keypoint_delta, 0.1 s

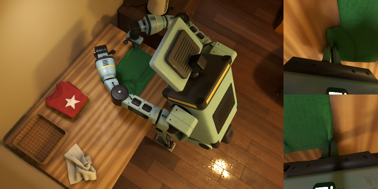R 87 1398 927, 7 100 -3, -84 8 53, 4. L -119 1398 733, 3 100 -6, 44 -7 -90, 6. Base. Camera 1412, 9 92 37, 100 -10 0

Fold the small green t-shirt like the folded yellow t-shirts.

R502503499504500497497500502 L500504498503500495499500503 B500500500
